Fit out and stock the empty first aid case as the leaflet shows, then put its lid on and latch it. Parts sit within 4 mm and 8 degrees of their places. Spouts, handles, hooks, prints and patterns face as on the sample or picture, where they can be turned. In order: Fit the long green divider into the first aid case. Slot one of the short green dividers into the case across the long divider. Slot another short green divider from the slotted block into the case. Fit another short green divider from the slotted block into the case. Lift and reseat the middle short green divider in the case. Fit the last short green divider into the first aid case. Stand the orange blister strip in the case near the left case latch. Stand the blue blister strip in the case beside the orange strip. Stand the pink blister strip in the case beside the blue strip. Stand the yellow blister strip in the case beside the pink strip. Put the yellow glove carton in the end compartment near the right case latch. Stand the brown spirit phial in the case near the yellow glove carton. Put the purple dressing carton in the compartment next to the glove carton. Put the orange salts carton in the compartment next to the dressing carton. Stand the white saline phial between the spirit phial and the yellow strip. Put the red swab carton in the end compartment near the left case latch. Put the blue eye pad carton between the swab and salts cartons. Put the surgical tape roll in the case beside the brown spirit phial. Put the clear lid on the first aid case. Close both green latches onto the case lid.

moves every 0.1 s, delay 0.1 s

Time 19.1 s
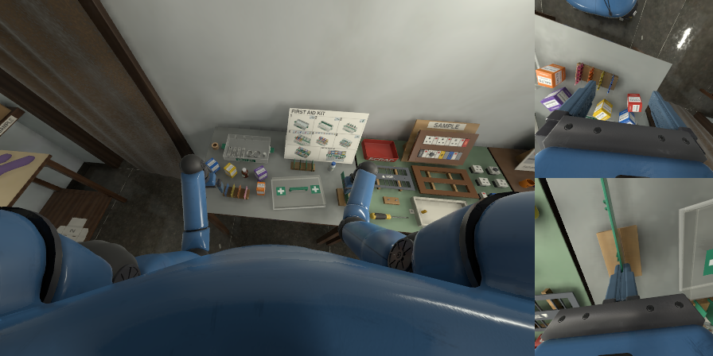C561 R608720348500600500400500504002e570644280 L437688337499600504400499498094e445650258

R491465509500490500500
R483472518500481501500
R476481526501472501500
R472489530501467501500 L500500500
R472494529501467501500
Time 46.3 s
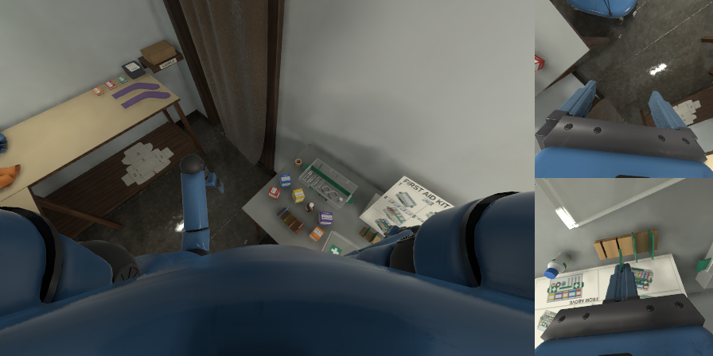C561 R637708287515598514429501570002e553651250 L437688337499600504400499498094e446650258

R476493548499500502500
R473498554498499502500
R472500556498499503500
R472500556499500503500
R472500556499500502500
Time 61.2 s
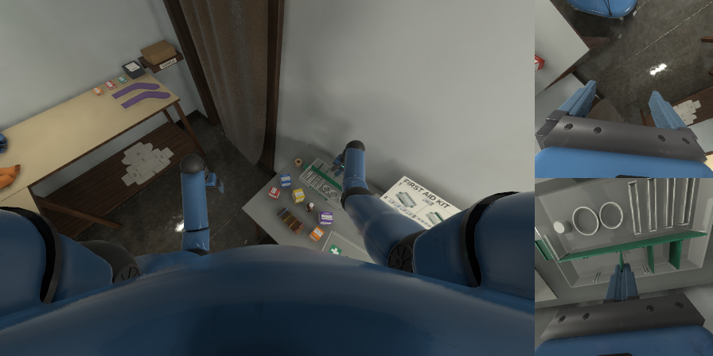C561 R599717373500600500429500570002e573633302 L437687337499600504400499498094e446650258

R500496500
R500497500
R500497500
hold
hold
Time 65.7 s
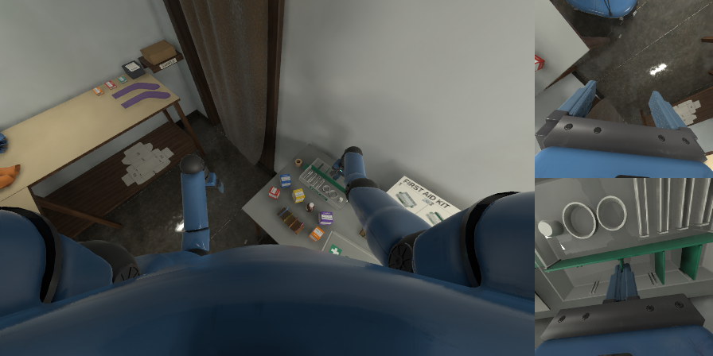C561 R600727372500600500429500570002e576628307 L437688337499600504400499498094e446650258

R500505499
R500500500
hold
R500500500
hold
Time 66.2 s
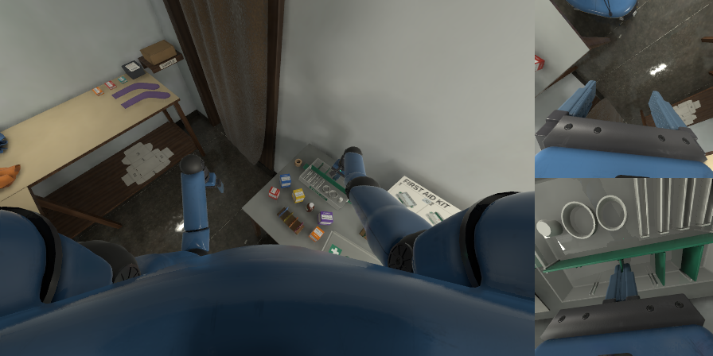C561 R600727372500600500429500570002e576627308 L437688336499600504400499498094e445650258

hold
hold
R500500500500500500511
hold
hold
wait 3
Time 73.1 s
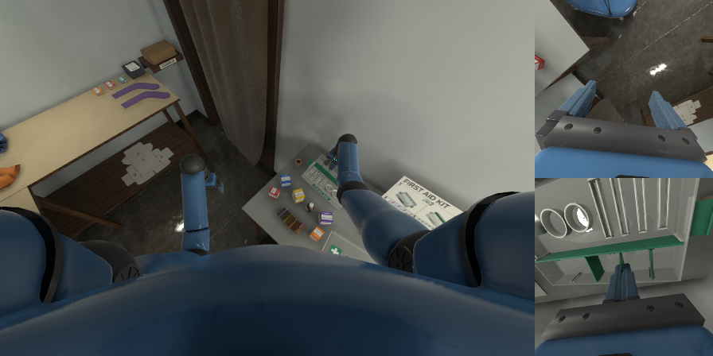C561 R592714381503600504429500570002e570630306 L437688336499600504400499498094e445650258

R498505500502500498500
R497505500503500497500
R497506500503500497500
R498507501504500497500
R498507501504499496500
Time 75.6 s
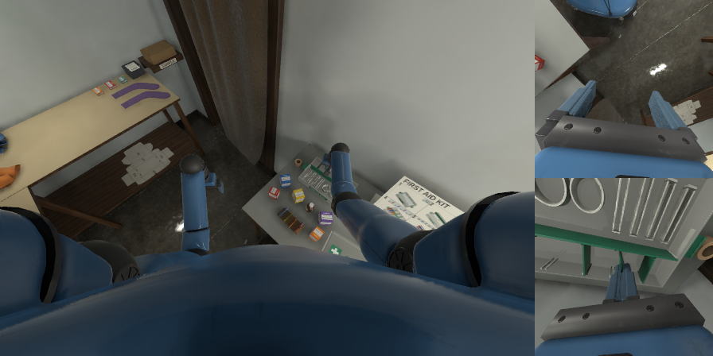C561 R587718384507598520406500533002e566636299 L437688336499600504400499498094e445650258

R500490500
R500493500
R500495500
hold
hold
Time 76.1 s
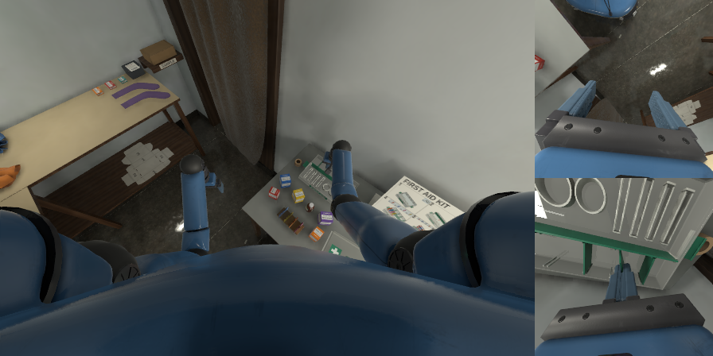C561 R588715384507598520406500533002e565637297 L437688336499600504400499498094e445650258

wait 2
R500501500
R500503501
R500505501
R500506501
R501507501
R501507502
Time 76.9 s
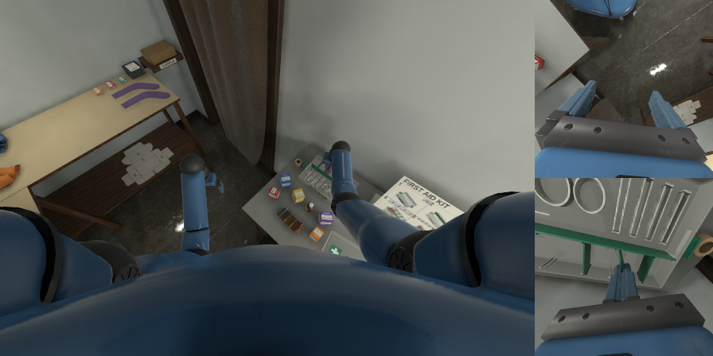C561 R588717385507598520406500533002e566636299 L437688336499600504400499498094e445650258

R500507502
R500506501
R500505500
R500504500500499499500
R498502502500496499500
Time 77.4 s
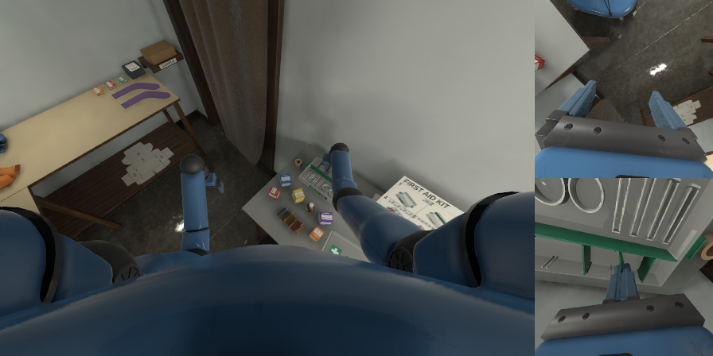C561 R588721386507598520406500533002e567634302 L437688336499600504400499498094e445650258

R496501503500493500500
R495501504500489500500
R495501504500486500500
R495500504500486501500
R497500503500488500500
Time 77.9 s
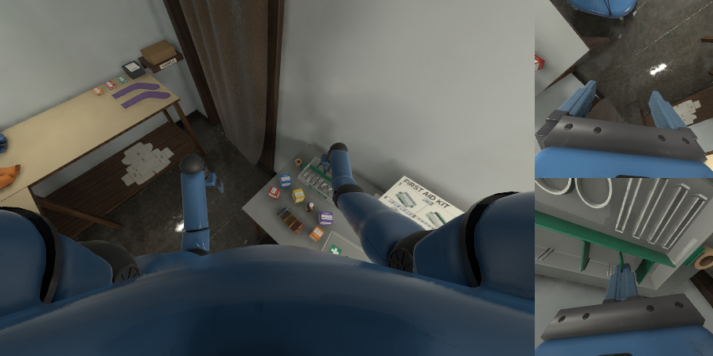C561 R586722388505598521401501517002e567632304 L437688337499600504400499498094e445650258

R499500501500493500500
hold
hold
hold
hold
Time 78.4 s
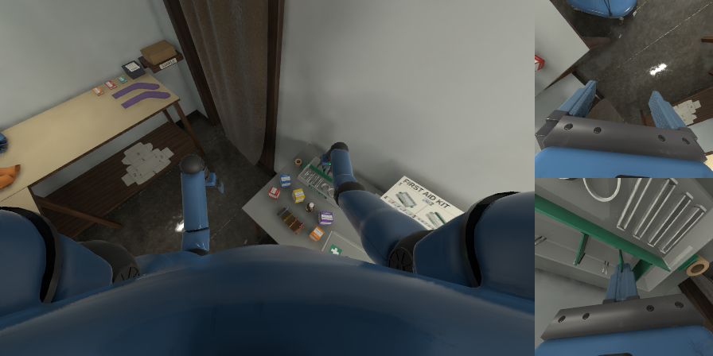C561 R585722388502598521400500506002e568631306 L437688337499600504400499498094e445650258

hold
R500501499
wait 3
R499498500
R499496501500499500500
R499495501
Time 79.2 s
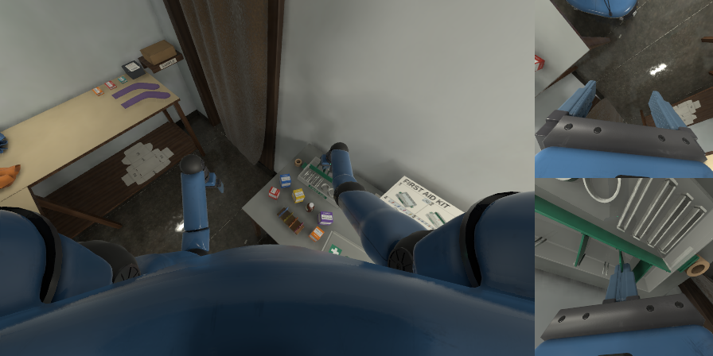C561 R585722388502598521400500506002e567631305 L437688336499600504400499498094e445650258

R499493500501499500500
R499494500
R499496501500499500500
hold
hold
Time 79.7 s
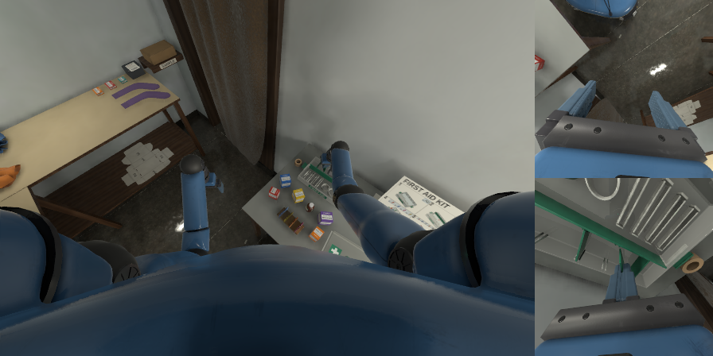C561 R585720389501598522400500504002e567632304 L437688337499600504400499498094e445650258

R500499500
hold
hold
R500497499
R500494499
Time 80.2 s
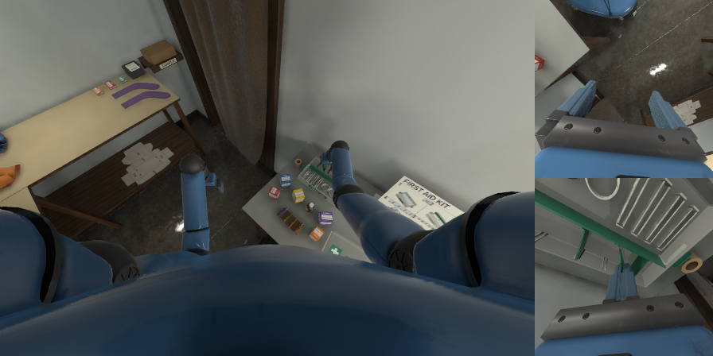C561 R585719389501598521400500504002e567633304 L437688336499600504400499498094e445650258

R501490499500502500500
R502488498501506500500
R504490496503517498500
R506494493504527497500
R508497491507533496500
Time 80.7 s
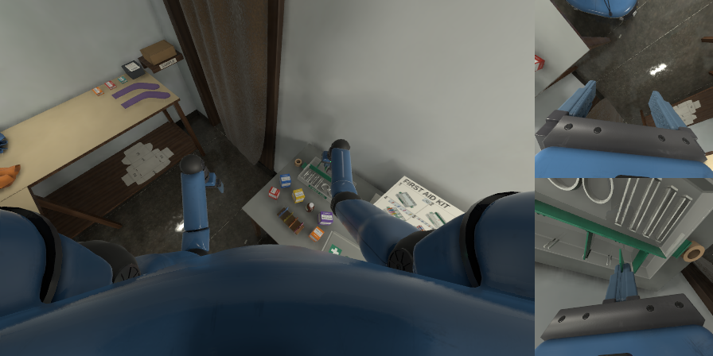C561 R586714387507597523403502522002e565636299 L437688336499600504400499498094e445650258

R508499491509534496500
R506500493508528497500
R505500495506520499500
R503500497504510499500
hold
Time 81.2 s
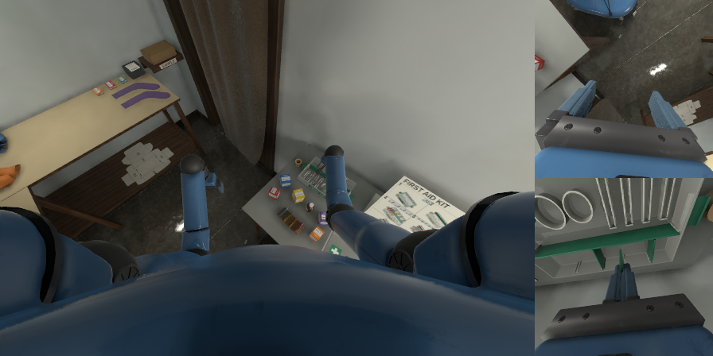C561 R590714383525593528425500567002e562641291 L437688337499600504400499498094e446650258

R500500501500500500500
hold
R500499500
hold
R500502500
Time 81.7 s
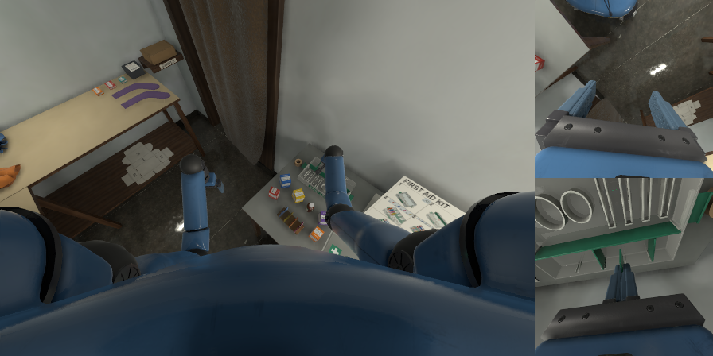C561 R590714383526593528426500567002e561641290 L437688336499600504400499498094e445650258

R501505500500501500500
R500505499499501501500
R498504498498500502500
R499504498497500503500
R500504499495500505500
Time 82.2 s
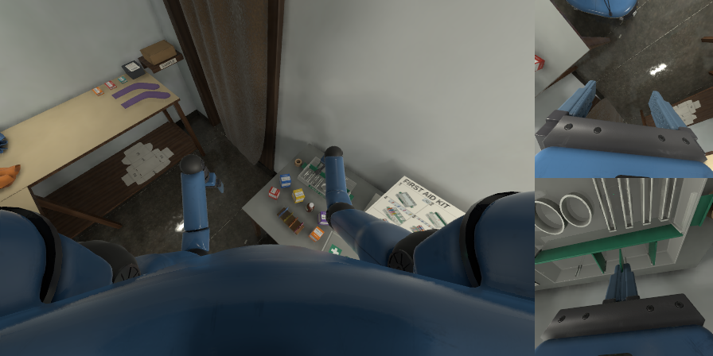C561 R589716383524594526426500567002e562641291 L437688336499600504400499498094e445650258

R501504501494500506500
R501505501495500505500
R501506501496500503500
R500506500496500503500
R500506499497500502500
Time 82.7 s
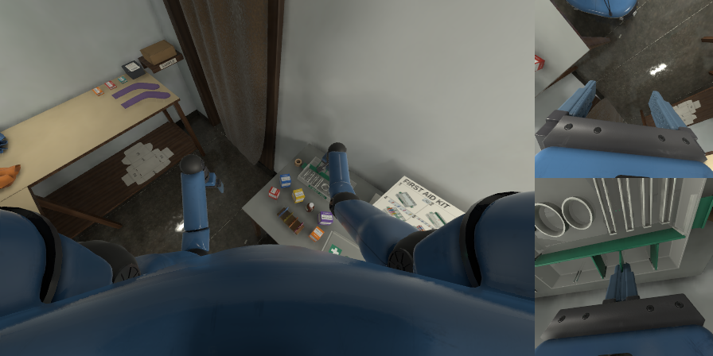C561 R590719383516597517426500568002e564636299 L437688337499600504400499498094e445650258

R500506499
R500507499
R500507499
R500506499
R500506499
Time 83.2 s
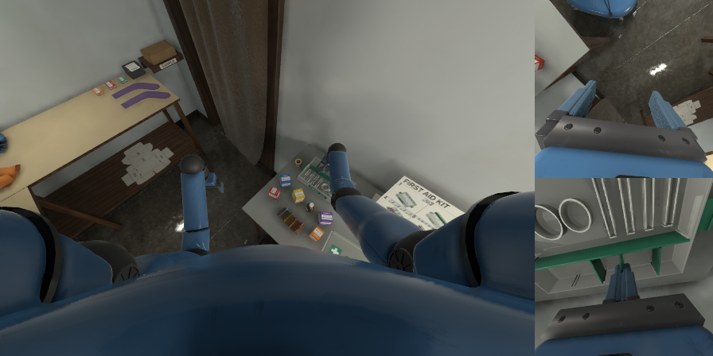C561 R590722383515598516426500568002e566634302 L437688337499600504400499498094e446650258

R500507500
R500507500
R500506499
R500506499
R500507500
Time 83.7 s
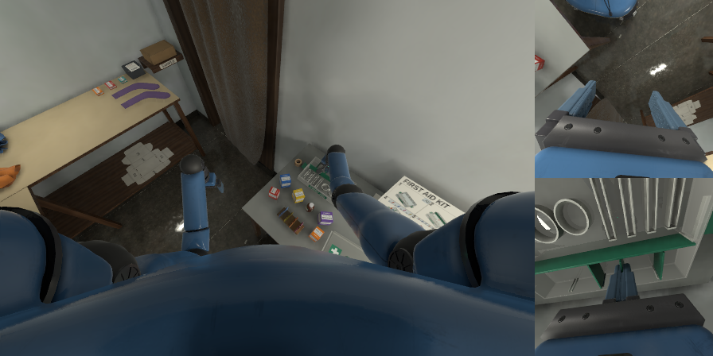C561 R590725383515598516426500568002e566632304 L437688337499600504400499498094e445650258

R500507500
R500505499
hold
hold
R500500501
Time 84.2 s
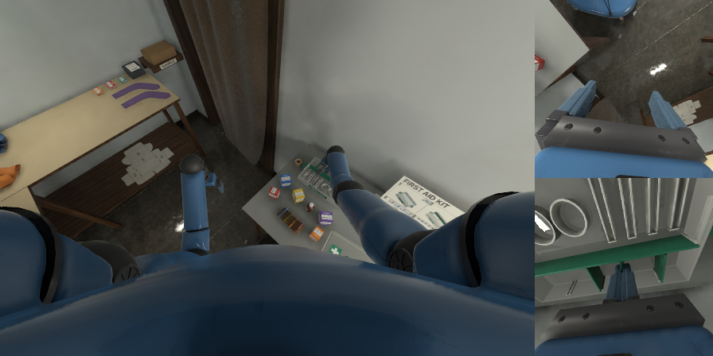C561 R590727384514598516426500568002e567631307 L437688337499600504400499498094e446650258

hold
hold
hold
R500500500500500500500
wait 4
R500500500500500500511
hold
hold
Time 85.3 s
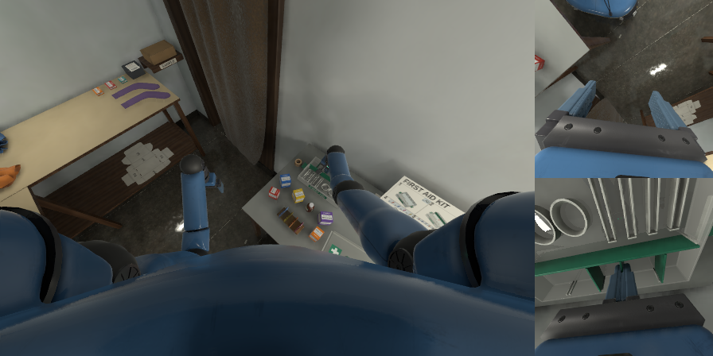C561 R590727384514598515426501568002e566631306 L437687337499600504400499498094e445650258

hold
hold
hold
R500497500
R500494499
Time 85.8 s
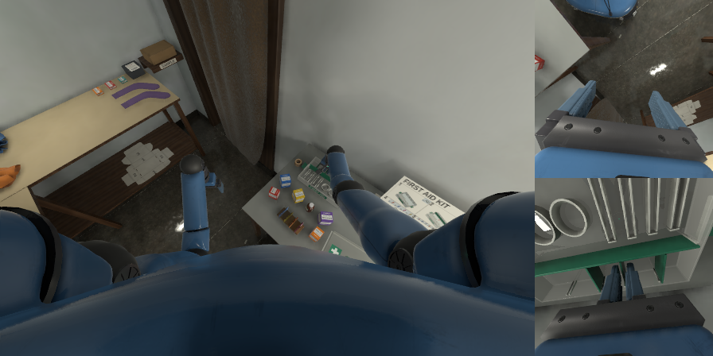C561 R590727384514598515426501568013e566631306 L437688336499600504400499498094e445650258

R500487499
R500475498
R502468495500500500509
R505469486500500501500
R511475475499500502500
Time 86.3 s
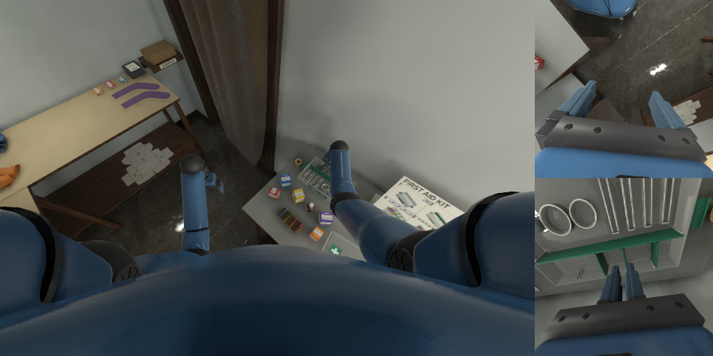C561 R590715382514598515426500568013e565636299 L437688336499600504400499498094e445650258

R516485461498500502500
R520493451497501502500
R523498445497501502500
R524499443497501503500
R524500442496501503500
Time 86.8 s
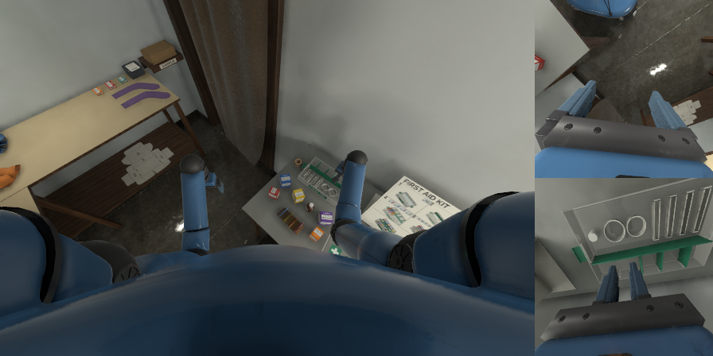C561 R601708354509599511427499568022e564647274 L437688337499600504400499498094e445650258

R524500442496500502500
R523500443496500502500
R523500442496501503500
R524500442497501503500
R524500443497501502500
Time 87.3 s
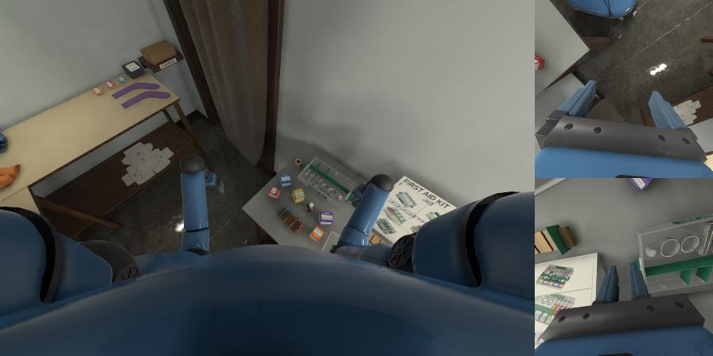C561 R613708326504600506428499569022e562650260 L437688336499600504400499498094e445650258

R523501444496501502500
R521503448496500502500
R518506457497500502500
R513507470
R507508483498500500500
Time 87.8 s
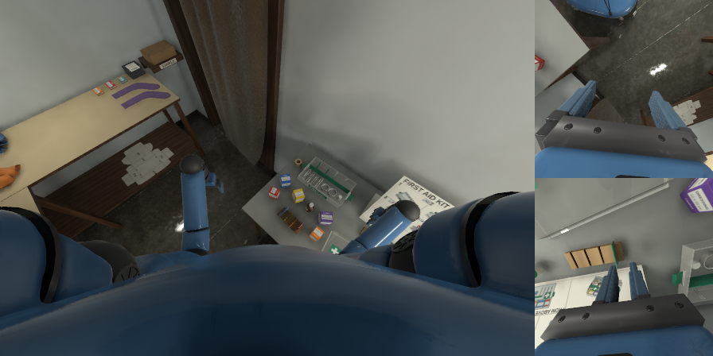C561 R624709299500600501428499570022e558651253 L437687337499600504400499498094e445650258

R503507492
hold
hold
hold
R501505500
R501512500500501500500
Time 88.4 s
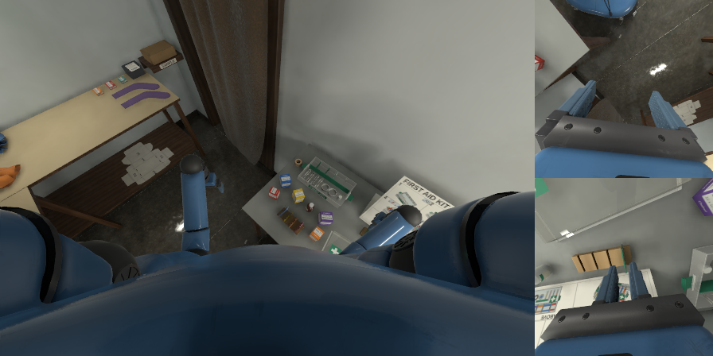C561 R625712296500600500428500570022e557651252 L437688336499600504400499498094e446650258

R501519500
R501523500
R500522500
R500518500500500500500
R500513500
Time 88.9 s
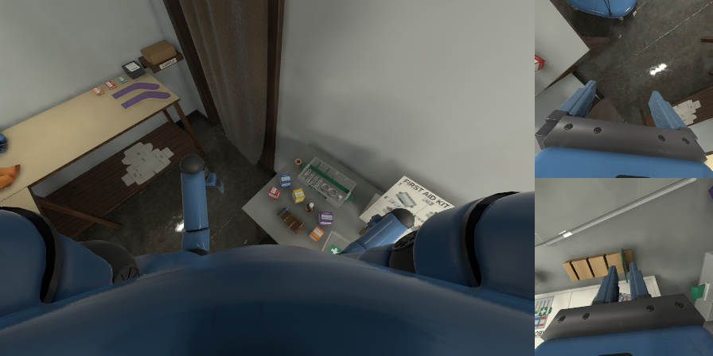C561 R625722295500600500429500570022e558651253 L437688336499600504400499498094e445650258

R500508500
hold
hold
R500500500500500500478
hold
hold
